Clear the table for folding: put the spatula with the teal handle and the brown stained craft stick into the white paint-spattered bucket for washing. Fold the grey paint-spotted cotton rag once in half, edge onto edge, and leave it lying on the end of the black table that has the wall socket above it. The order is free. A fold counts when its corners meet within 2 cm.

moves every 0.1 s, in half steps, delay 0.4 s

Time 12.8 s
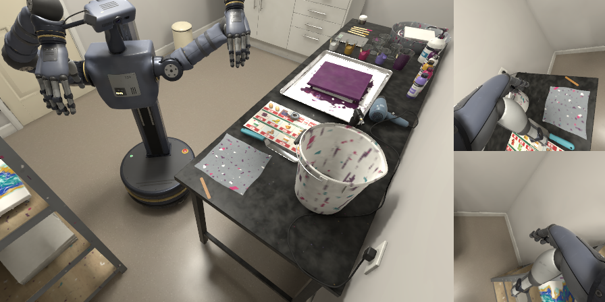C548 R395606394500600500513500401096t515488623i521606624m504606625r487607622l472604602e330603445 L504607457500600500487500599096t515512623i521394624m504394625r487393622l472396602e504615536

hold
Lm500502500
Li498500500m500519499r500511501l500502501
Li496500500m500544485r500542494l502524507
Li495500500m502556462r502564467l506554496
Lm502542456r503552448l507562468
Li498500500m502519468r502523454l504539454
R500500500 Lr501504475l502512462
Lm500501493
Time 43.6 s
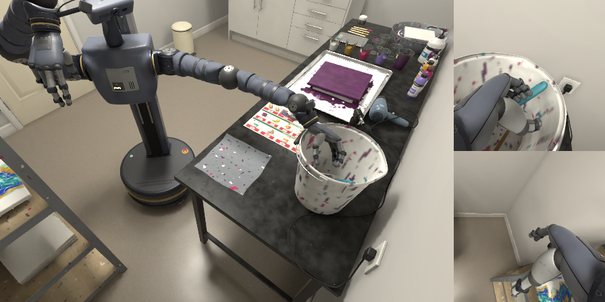C548 R395599394500600500513500401096t515488623i524605624m506606625r489540577l479538579e330595445 L584662382492561421401502511048t515485624i521422625m504422625r487421622l473419609e503642476

R543554516499486496500t500512501i500487500m500488500 L483440553518514498500
R551568521499482496500t500512500i500489500m500488500 L469432567522516495500e532448590
R558578523499482494500t500513500i500488500m500488500 L454438575525516493500
R560580524499482494500t500513500i500487500m500488500 L442452578525516493500
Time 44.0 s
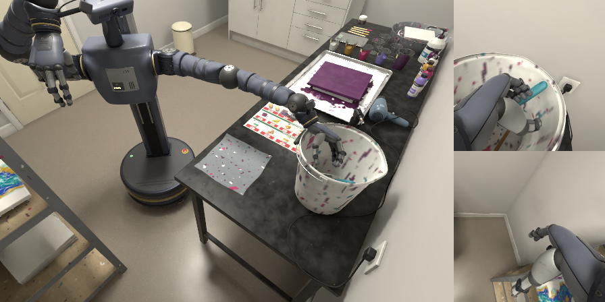C548 R396600394500600500513500401096t515489623i524603625m506605625r490541567l478539561e330596445 L583661382492562422401502511048t515485624i521422625m504422625r487421622l473419609e505641478

R558578525499482494500t500512500i500489500m500488500 L434466578525516493500
R560578522499482494500t500509500i500495500m500490500 L430482576525516493500
R560578522497482494500t500503500i500497500m500495500 L425500575523514493500
R558580525497480494500t500502500m500497500 L423520571523514493500
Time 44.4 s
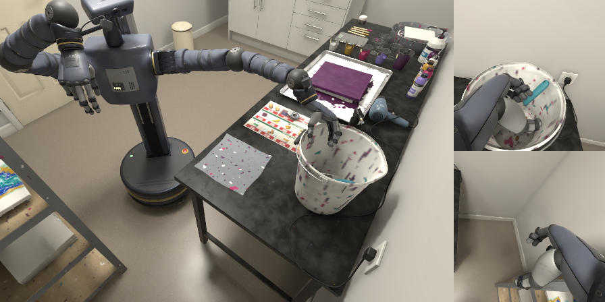C548 R407614399503600500525499403066t515506624i524585626m506588625r490540566l479539560e329603439 L577648396487574433402503522048t515484624i521422625m504422625r487421622l473419609e511631496

R558580525499480494500t500501500i500498500 L426536568522514495500
R558580523499482494500t501510498i499494499m500494498r500500498l500501498 L428548564522514497500
R558578525499482492500t500503500i500499500m500498500r501500500l500501500 L431556560520512497500
R556578525497482492500t500499500i500502500m500501500r500500501 L433560557520512497500
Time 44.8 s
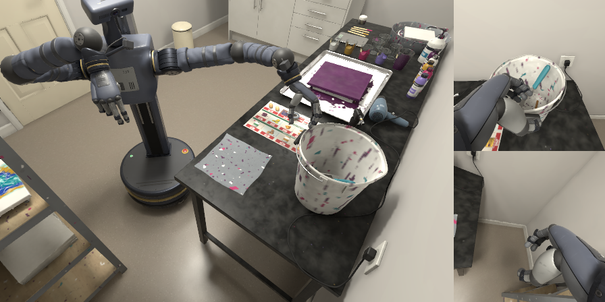C548 R420631404507600499538496408043t515517624i524575625m506576625r490540566l479539560e331611435 L562645413486585449406504533048t515484624i521422625m504422625r487421622l473419609e516635515

R556580525497482494500t499496501r500500501l500500501 L435564557520512499500
R556578525499482494500 L437568557520512499500
R558578525499482492500e526530497 L437570555520512499500
R556580525497482492500e528524500 L438572553520510497500
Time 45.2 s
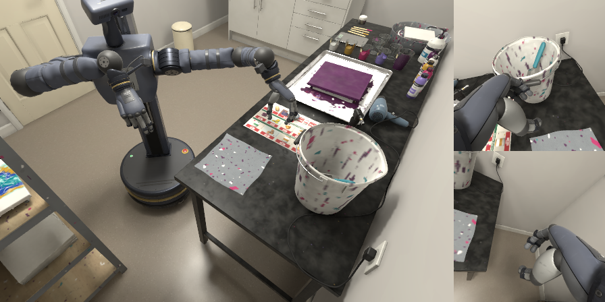C548 R433649409512599500551494414033t516523623i523571625m506572624r490540565l479539559e335620431 L546655428485592464409502541048t515484624i521422625m504422625r487421622l473419609e517647527

R554580527497482492500 L438572553518510498500
R556580525497482492500e536562497 L439572555518510500500
R556580525497482492500e534568497 L438572553520510499500e484538532
R556580525497482492500 L438572551520510499500
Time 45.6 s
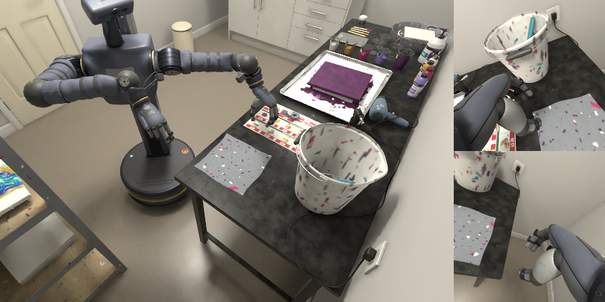C548 R446666414516599500562490422040t515519624i524574625m506575625r490540566l478540560e341629429 L532669440485596478413497549048t515484624i521422625m504422625r487421622l473419609e516659536

R556580525497482492500 L438572553518510500500
R554578527497482492500 L439572555518512500500
R548570526497486492500e532578516 L446564548516510500500e482520533
R539558519497488494500e526584517 L455554538514508500500e487504526
